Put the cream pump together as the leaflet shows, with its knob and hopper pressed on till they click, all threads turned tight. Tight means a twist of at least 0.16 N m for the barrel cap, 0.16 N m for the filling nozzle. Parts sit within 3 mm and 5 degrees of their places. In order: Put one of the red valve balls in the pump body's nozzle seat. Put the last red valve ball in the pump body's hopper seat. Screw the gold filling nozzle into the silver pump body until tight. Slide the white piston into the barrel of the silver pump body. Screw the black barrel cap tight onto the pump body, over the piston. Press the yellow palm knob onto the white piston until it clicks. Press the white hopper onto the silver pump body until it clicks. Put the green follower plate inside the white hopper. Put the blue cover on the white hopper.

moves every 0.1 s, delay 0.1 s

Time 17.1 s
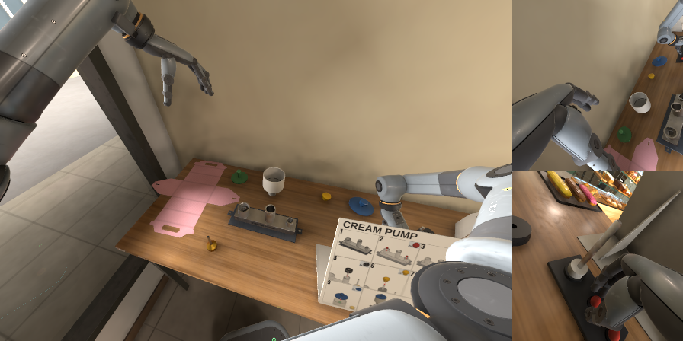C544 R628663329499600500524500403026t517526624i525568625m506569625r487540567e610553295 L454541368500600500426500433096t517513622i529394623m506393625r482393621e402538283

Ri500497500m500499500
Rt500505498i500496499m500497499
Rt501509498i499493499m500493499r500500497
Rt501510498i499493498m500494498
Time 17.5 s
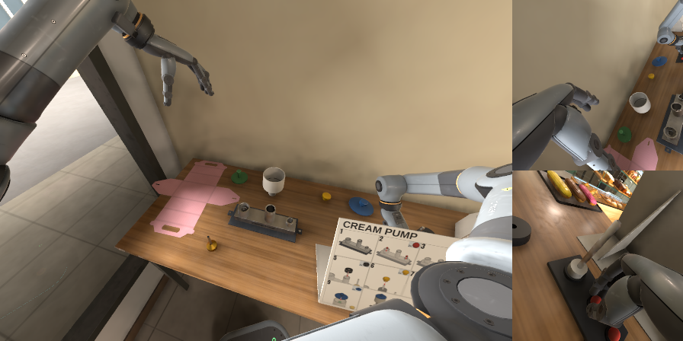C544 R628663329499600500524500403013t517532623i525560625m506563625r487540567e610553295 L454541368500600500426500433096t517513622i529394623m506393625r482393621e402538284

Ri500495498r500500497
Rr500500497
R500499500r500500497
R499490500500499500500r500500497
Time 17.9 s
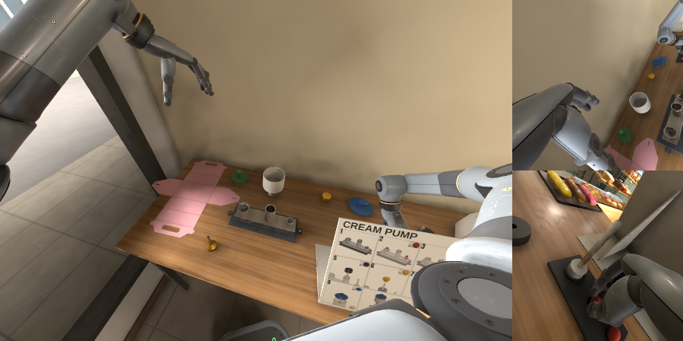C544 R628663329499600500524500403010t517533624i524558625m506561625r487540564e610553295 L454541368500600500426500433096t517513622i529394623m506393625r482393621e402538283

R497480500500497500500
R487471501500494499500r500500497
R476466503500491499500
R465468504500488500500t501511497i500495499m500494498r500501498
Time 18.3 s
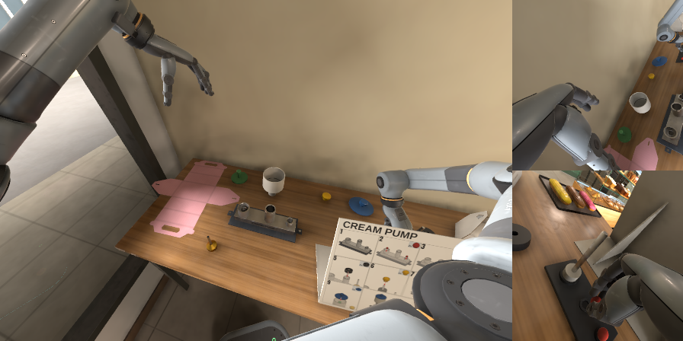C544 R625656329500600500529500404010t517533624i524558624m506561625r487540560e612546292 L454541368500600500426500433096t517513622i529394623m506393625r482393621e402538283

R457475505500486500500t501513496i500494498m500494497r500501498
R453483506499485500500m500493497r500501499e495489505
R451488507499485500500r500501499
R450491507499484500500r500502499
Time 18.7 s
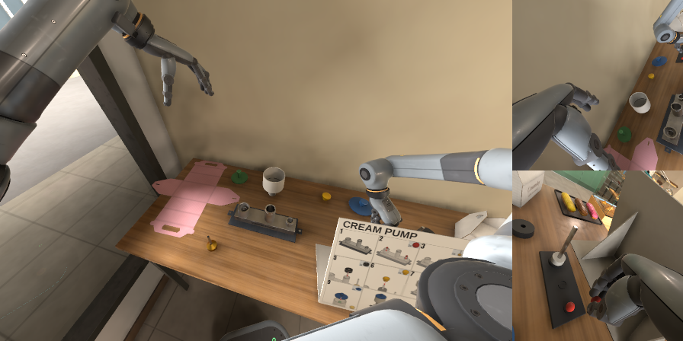C544 R608644331500600501548501412009t517534624i524557625m506561625r487541557e612539291 L454541368500600500426500433096t517513622i529394623m506393625r482393621e402538284

R450493506500483500500
R450495506500483500500
R450497506500484500500t501511497i500495499m500494498
R450499506500484500500t501509497i500496499m500495498
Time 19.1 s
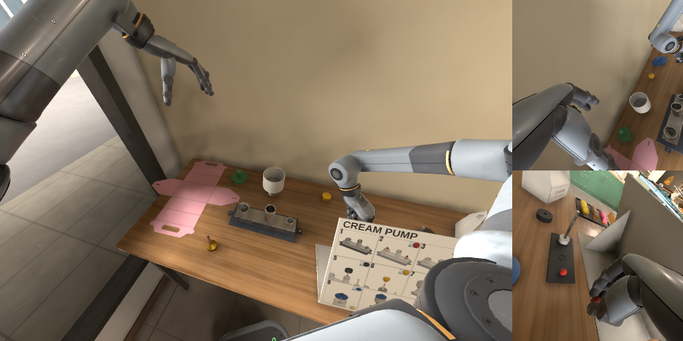C544 R586641334500600500569500428009t517534624i524557624m506561625r486543556e607539297 L454541368500600500426500433096t517513622i529394623m506393625r482393621e402538284

R450500506500483500500e477503525
R450501506500483500500e473504526
R449503506500484500500e468506527
R449504506500485500500
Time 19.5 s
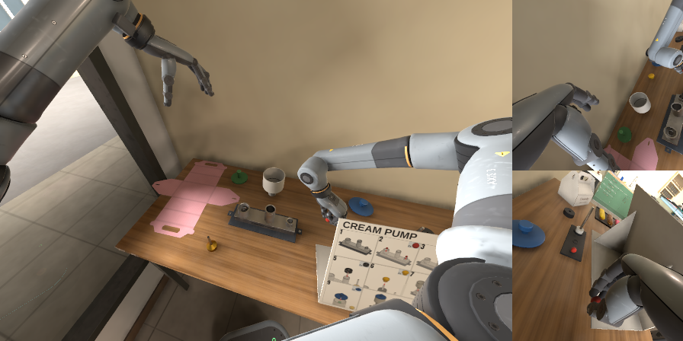C544 R564641336500600500585500448010t517533623i524558625m506561625r486543556e597541308 L454542368500600500426500433096t517513622i529394623m506393625r482393621e402538283

R450504506500486500500
R452506506500488500500
R456508506500490500500
R470511504500494500500
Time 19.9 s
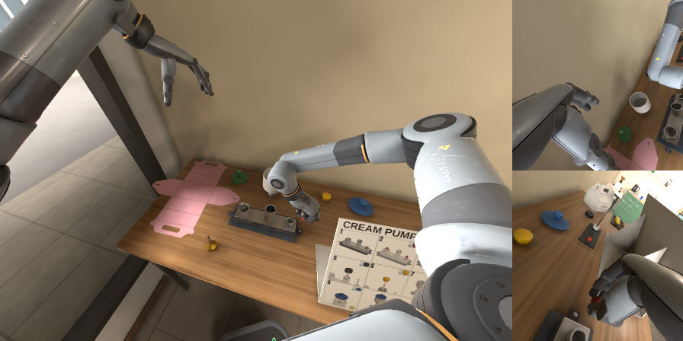C544 R542643338501600500594499467010t517533623i524558625m506561625r486543556e581545318 L454542368500600500426500433096t517513622i529394623m506393625r482393621e402538283

R485513501500497501500
R495509500
hold
hold
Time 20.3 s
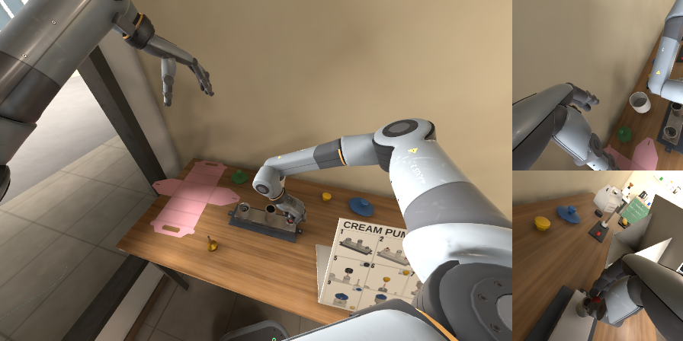C544 R533648339501600500596499473010t517533623i524558625m506561625r486543556e573549321 L454542368500600500426500433096t517513622i529394623m506393625r482393621e402538283

hold
R499501501t501507498i500497499m500496498
R499503502t500503499i500499499m500498499
Rt500499500i500501500m500501500
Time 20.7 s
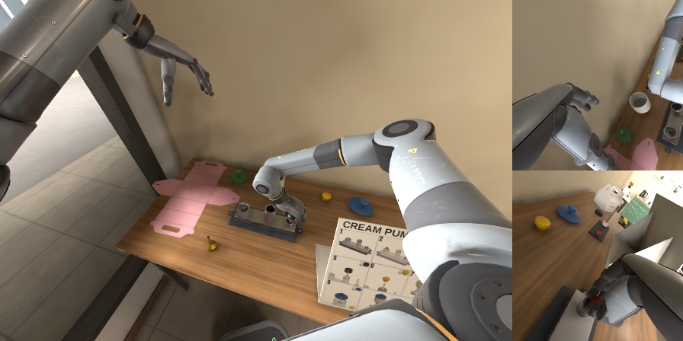C544 R533648339500600500596500473010t517533623i524558625m506561625r486543556e573550322 L454542368500600500426500433096t517513622i529394623m506393625r482393621e402538284

R500500501t500499500i500501500m500501500
Rt500498500i500502500m500502500
Rt500498500i500503500m500502500
Rt500495500i501506500m500505500r500499501
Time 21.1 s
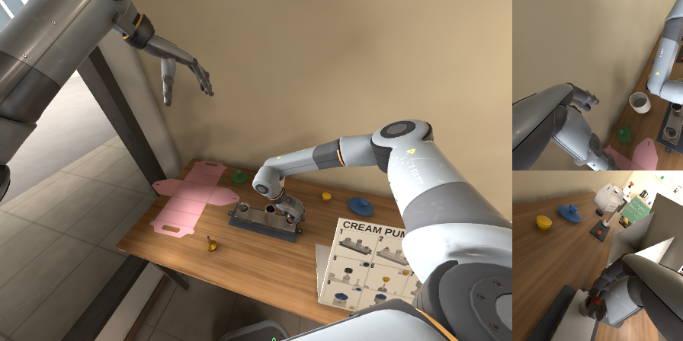C544 R533648340500600500596500473013t517531624i525559625m506563625r486543556e573550322 L454542368500600500426500433096t517513622i529394623m506393625r482393621e402538283

Rt500490500i501512500m500510500r500499505
Ri501512500m500508500r500497506
R501499500i501508500r500498507
R504492499r500499505
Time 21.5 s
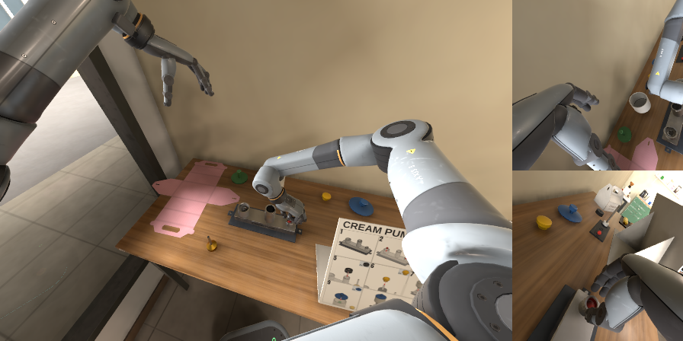C544 R533648340500600500596500473031t516523624i526570625m506572625r487542560e573550322 L454542368500600500426500433096t517513622i529394623m506393625r482393621e402538283

R510484498r500500504
R525485497
R540490496
R548495495r500500501
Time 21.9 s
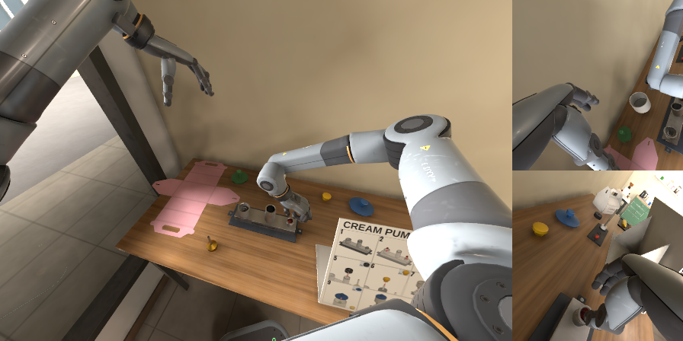C544 R539643339500600500596500473036t516521623i526573625m506573625r487540566e579546319 L454542368500600500426500433096t517513622i529394623m506393625r482393621e402538283

R551499494 L502499500
R551502494500500499500 L501500500
R549503495
R549504495e525491477
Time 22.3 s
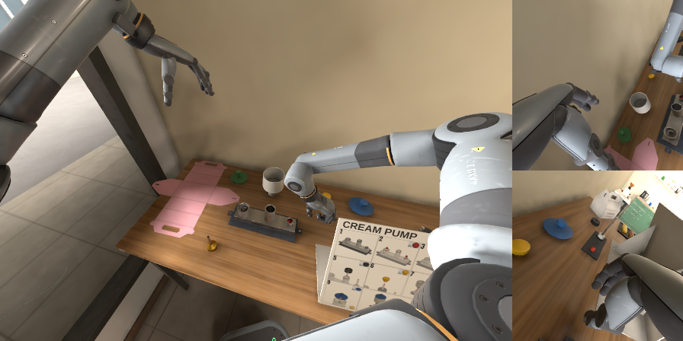C544 R560643338500600500596500473036t516521623i526573625m506573625r487540567e594541310 L454541368500600500426500433096t517513622i529394623m506393625r482393621e402538284

R549505494e522491477
R549506494
R550507495
R550508495
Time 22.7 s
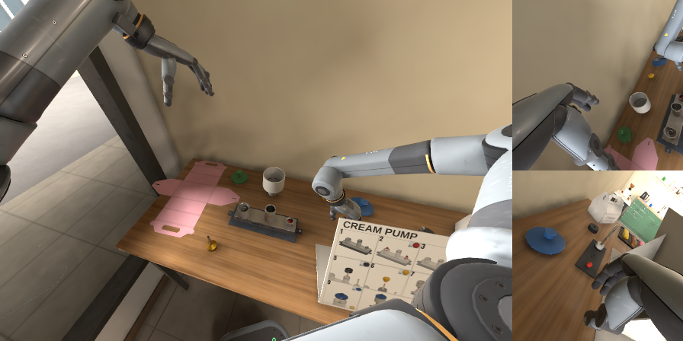C544 R582645336500600500596500473036t516521623i526573625m506573625r487540567e605538300 L454542368500600500426500433096t517513622i529394623m506393625r482393621e402538284

R549508495
R548509495 L499500500
R545510495
R535511496
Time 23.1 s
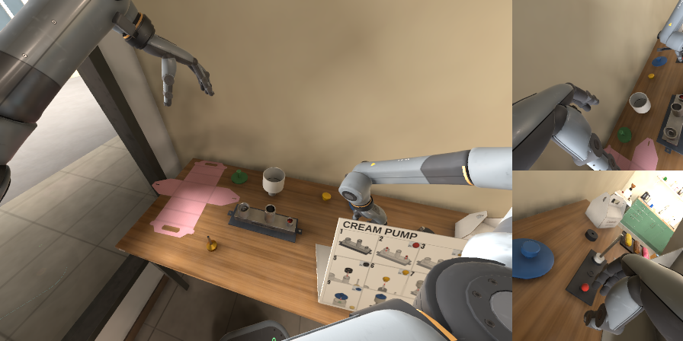C544 R603649334500600500596500473036t516521623i526573625m506573625r487540567e612537290 L454541368500600500426500433096t517513622i529394623m506393625r482393621e402538284

R524510497
R512506499
R504501500
hold
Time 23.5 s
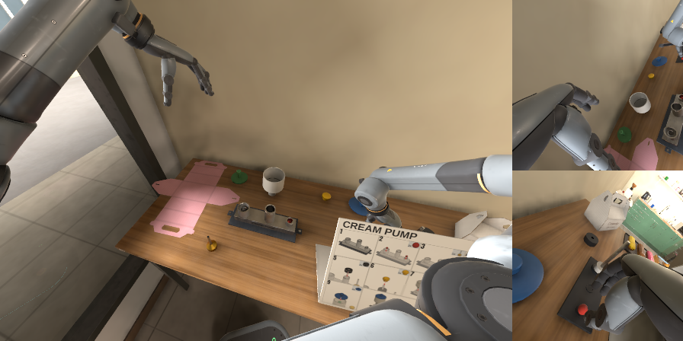C544 R615653333500600500596500473036t516521623i526573625m506573625r487540567e613538288 L454542368500600500426500433096t517513622i529394623m506393625r482393621e402538284

hold
R498511499t500503500i500497500m500497500
R497522499t501503500i500498500m500498500
R498525500t501507499i500496499m500496499r500500498
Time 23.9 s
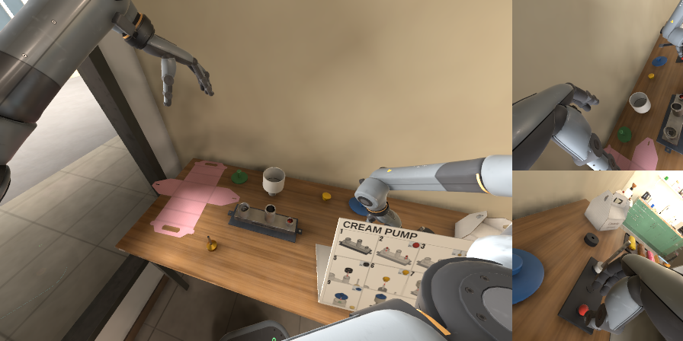C544 R615655333500600500596500473035t516521623i526573625m506572625r487540567e613539289 L454541368500600500426500433096t517513622i529394623m506393625r482393621e402538284

R499521501t501500500i500499500m500499500r500499500e491510516
R499512500t500504499i500497499m500497499r500500499e494505510
Rt500499500i500500501m500500501r500500501
Rt500503500i500499500m500498500
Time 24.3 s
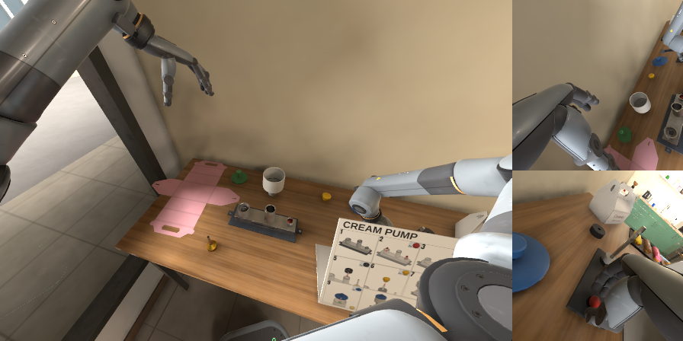C544 R614663332500600500596500473028t517525623i526570624m506570624r487540566e610543294 L454542368500600500426500433096t517513622i529394623m506393625r482393621e402538283

Rt500498501i500501501m500501501
R500500500m500501500
hold
Rt500505500i499494500m500493500
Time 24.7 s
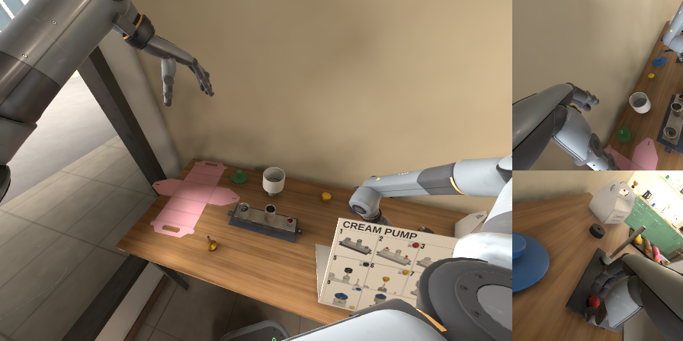C544 R614663333500600500596500473028t517525624i526570625m506569625r487540567e610543295 L454542368500600500426500433096t517513622i529394623m506393625r482393621e402538284

Rt500511500i499488500m500488500
Rt500504499i500497499m500498499
Rt500508498i500495498m500497498r500500498
Rt500500499i500497499m500498499r500500501
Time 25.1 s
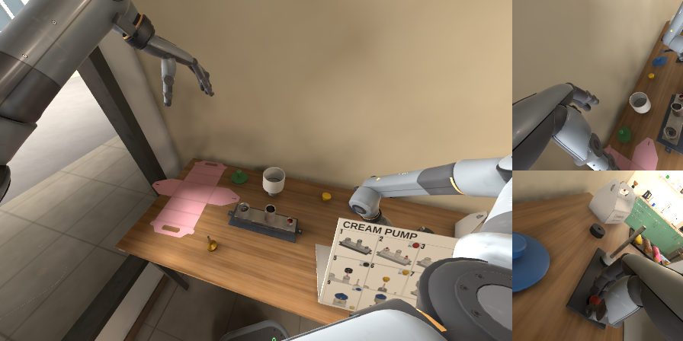C544 R614663333500600500596500473014t517531624i525562625m506561625r487540567e610543294 L454542368500600500426500433096t517513622i529394623m506393625r482393621e402538284

Rt500505499i499494499m500494499r500500499
Rt501509498i499493499m500493499r500500497
Rt501513496m500494498r500500497
Rr500500497
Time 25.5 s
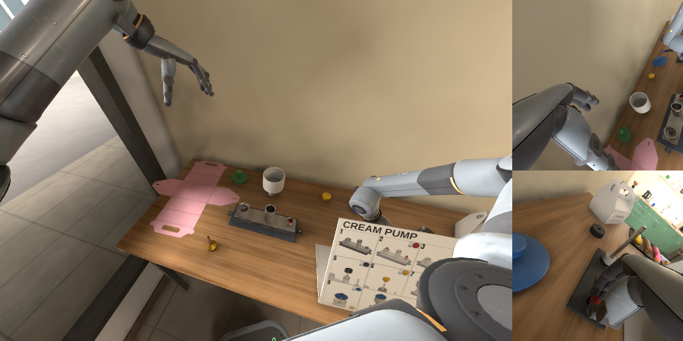C544 R614663332500600500596500473011t517532623i525559624m506560624r487540565e610543294 L454542368500600500426500433096t517513622i529394623m506393625r482393621e402538283

Rr500500497
R498495500t501511497i500494498
R494486501500499500500m500494498r500500497
R484479503500497500500r500500497
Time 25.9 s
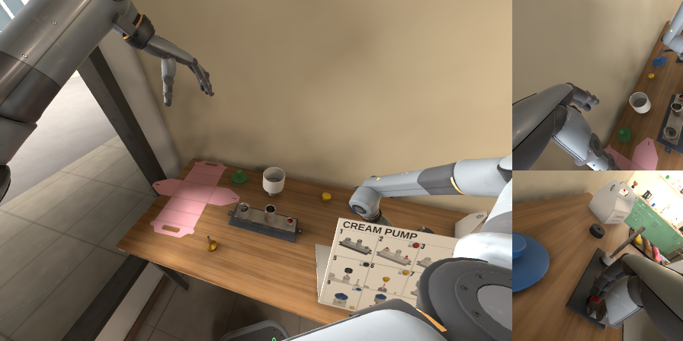C544 R614663332500600500596500473010t517534623i525559625m506560624r487540561e610542294 L454542368500600500426500433096t517513622i529394623m506393625r482393621e402538283

R470476505500496500500
R459477507500495500500
R454479508499493500500m500494497r500501498
R452481508499492500500
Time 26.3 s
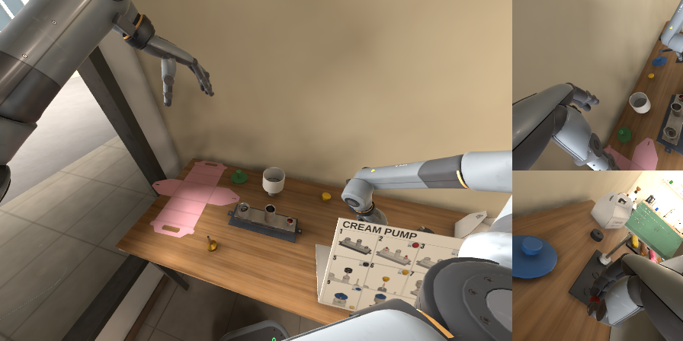C544 R602653335500600501598500479009t517533623i525559624m506560625r487540558e610538293 L454542368500600500426500433096t517513622i529394623m506393625r482393621e402538284

R452483509500492500500
R451484509500492500500r500502499
R450485508500491500500e481497521
R451486508500491500500e477497523
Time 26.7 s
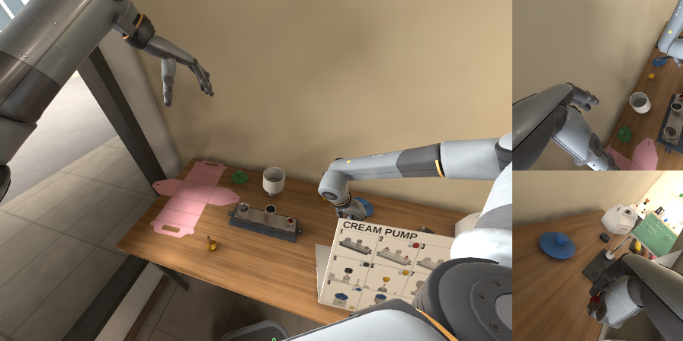C544 R581645338500600500600500491009t517533623i525559624m506560624r487542557e605538299 L454542368500600500426500433096t517513622i529394623m506393625r482393621e402538283

R451486509500491500500
R450487508499491501500
R450488509500490501500
R450489509500490500500
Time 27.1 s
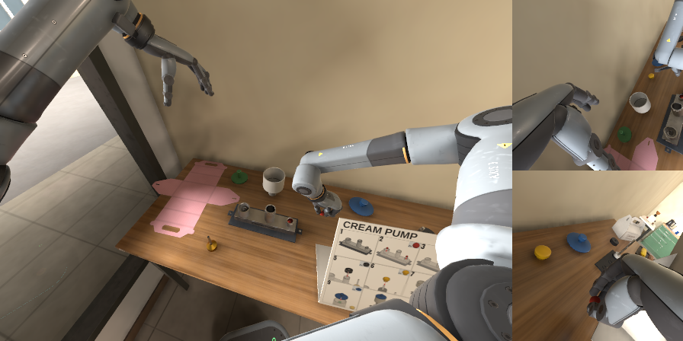C544 R559639341500600500600500505009t517533623i525559624m506560624r486543556e595537309 L454542368500600500426500433096t517513622i529394623m506393625r482393621e402538283

R450490508500490500500
R449491508500490500500
R449492508500491501500
R450493508500491501500
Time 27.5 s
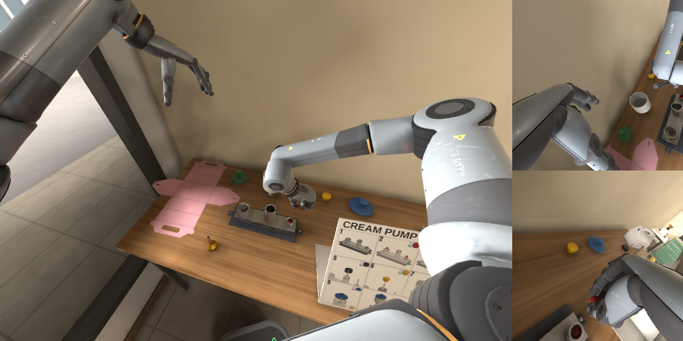C544 R537634345501600500598500521009t517533623i525559624m506560624r486543556e581538318 L454542368500600500426500433096t517513622i529394623m506393625r482393621e402538284

R450494509500490500500
R450496509500491500500
R449498509500492501500e459503508
R449502508500492501500
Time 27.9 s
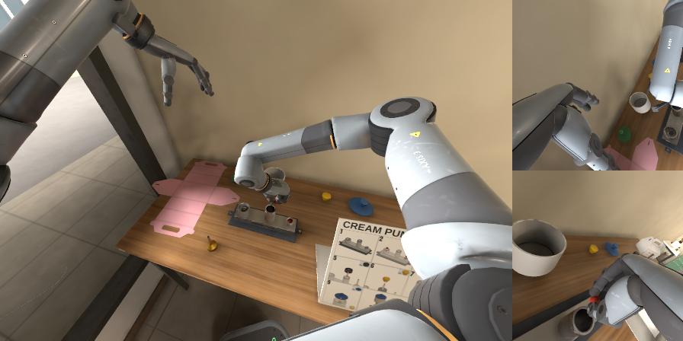C544 R514632348501600500594500534009t517533623i525559624m506560624r486543556e564540323 L454542368500600500426500433096t517513622i529394623m506393625r482393621e402538284

R450506508501492500500
R455514507500493500500
R463523506500494501500
R475527505501495501500
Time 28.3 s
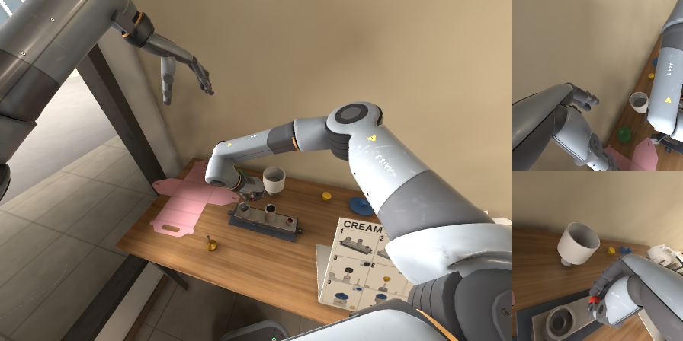C544 R493634352501600499590500544009t517533623i525559624m506560624r486543556e545544325 L454541368500600500426500433096t517513622i529394623m506393625r482393621e402537284

R490524503
R499516501
R501507500
hold
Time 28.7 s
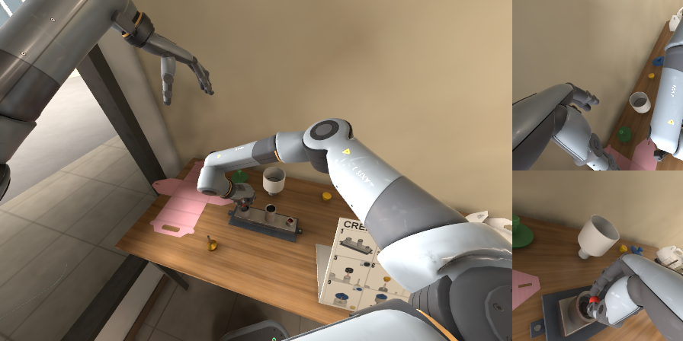C544 R486644353500600500587500548009t517533623i525559624m506560624r486543556e537551324 L454541368500600500426500433096t517513622i529394623m506393625r482393621e402537284

hold
hold
R499500499t500505499i500497499m500497499
R498501499t499500500i500499500m500499500
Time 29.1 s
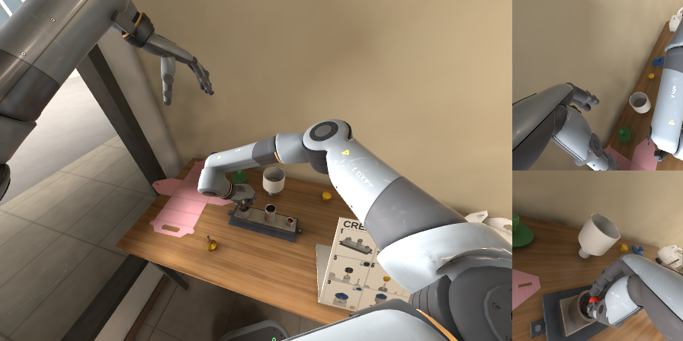C544 R486644353500600500588500548010t517533623i525559624m506560624r486543556e537551324 L454541368500600500426500433096t517513622i529394623m506393625r482393621e402538284

Rt500499500i500501500m500501500
Rt500499500i500502500m500502500
Rt501499500i500503500m500503500
Rt500498500i500503500m500503500
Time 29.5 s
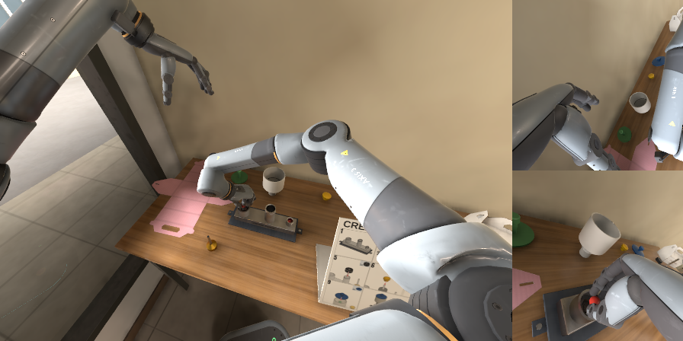C544 R485645353500600500588500548013t517531623i525560624m506561625r486543556e537552324 L454541368500600500426500433096t517513622i529394623m506393625r482393621e402538284

Rt500491500i501510500m500509500r500499504
Rt500486500i501514500m500514500r500497506
Rt500482500i502518500m500517500r500498507
R500499499500499500500i501513500m500513500r500499506
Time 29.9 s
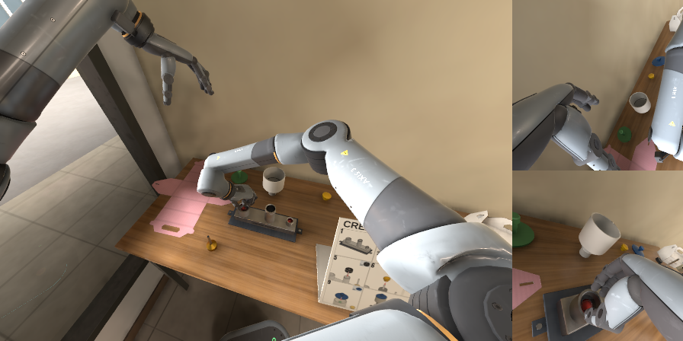C544 R485645353500600500588500548029t517524623i526569625m506570625r487542559e537552324 L454541368500600500426500433096t517513622i529394623m506393625r482393621e402538284

R498493497500497500500i501508500r500500504
R493487492500494500500r500500503
R484487482500486500500
R475490473500478500500
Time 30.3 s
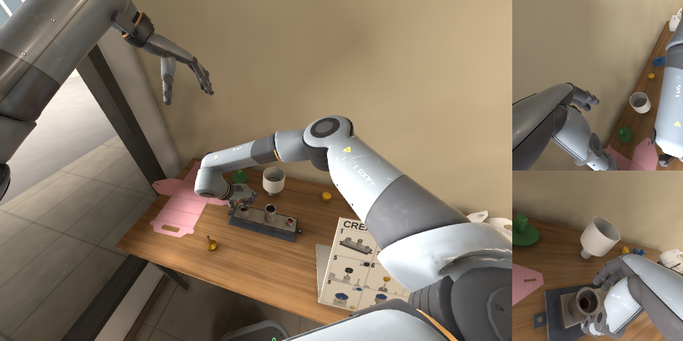C544 R483641350500600500584500555055t517511623i527583625m506583625r487540566e537549324 L454541368500600500426500433096t517513622i529394623m506393625r482393621e402537283

R470494469500472500500
R470496468500468500500
R470498468500467500500
R471499468500467500500
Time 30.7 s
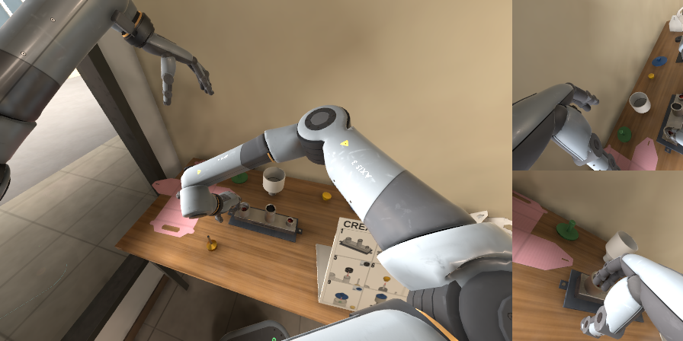C544 R471639336500600500552500586056t517511623i527583625m506583625r487540566e533544323 L454541368500600500426500433096t517513622i529394623m506393625r482393621e402538284

R471501468500469500500
R472503469500472500500
R477506475500479500500
R485507483500487500500
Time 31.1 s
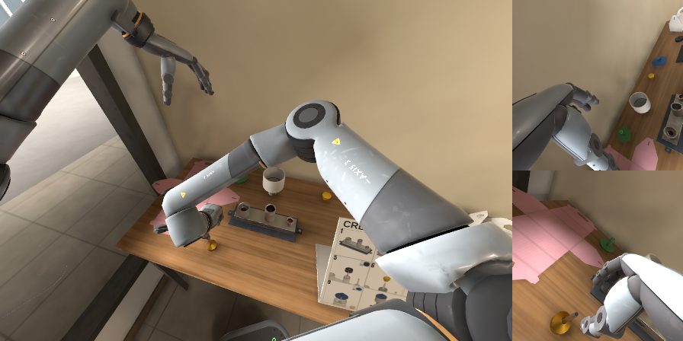C544 R458640322500600500509500600056t517511623i527583625m506583625r487540566e526541321 L454541368500600500426500433096t517513622i529394623m506393625r482393621e402538284

R493505492
R498501498500499501500
hold
hold
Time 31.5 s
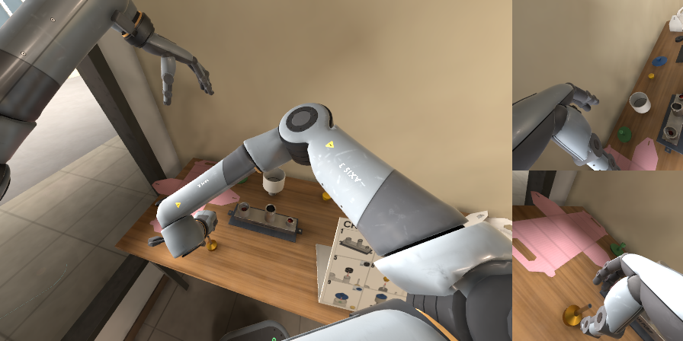C544 R456641319500600500501500600056t517511623i527583625m506583625r487540566e523542319 L454541368500600500426500433096t517513622i529394623m506393625r482393621e402537284

R500509500t500503500i500497500m500497500
R500519500t500505500i500498500m500498499
R500527499t500502500i500498500m500498500
R501532499t500504500i500498500m500498500
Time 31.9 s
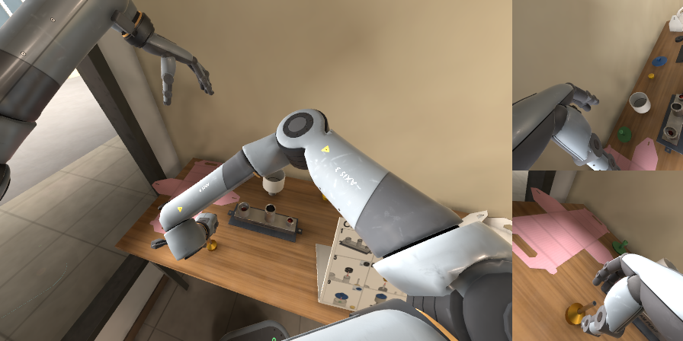C544 R455647319500600500501500600051t517514623i527581625m506581624r487540566e522544319 L454541368500600500426500433096t517513622i529394623m506393625r482393621e402538284

R501534499t500499500i500499500m500499500
R500532499500500500500
R500526499t500499500
R500519499
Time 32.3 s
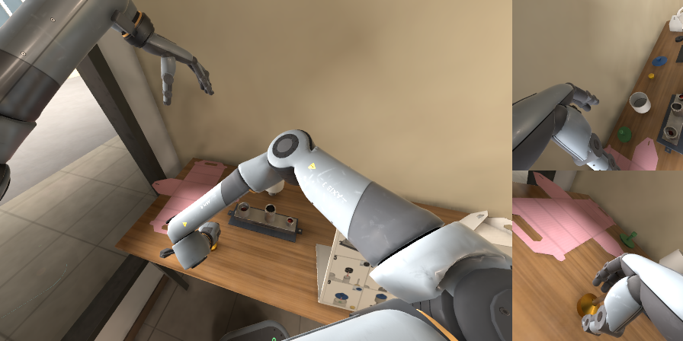C544 R456661318500600499501501600050t517514623i527580625m506580624r487540566e519554318 L454541368500600500426500433096t517513622i529394623m506393625r482393621e402537284

R501510500
hold
hold
hold
hold
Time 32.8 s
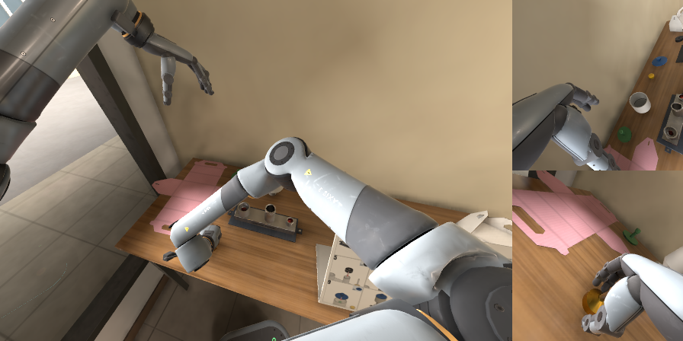C544 R456665319500600500501500600050t517514623i527580625m506580624r487540566e518558317 L454541368500600500426500433096t517513622i529394623m506393625r482393621e402538284

Rt500503500i500497500m500498500
Rt500508500i499492500m500492500
Rt500512500i499488500m500488500
Rt500511500i499488500m500488500
Rt501500500i500499500m500500499
Rt501509498i500498499m500498498r500500498
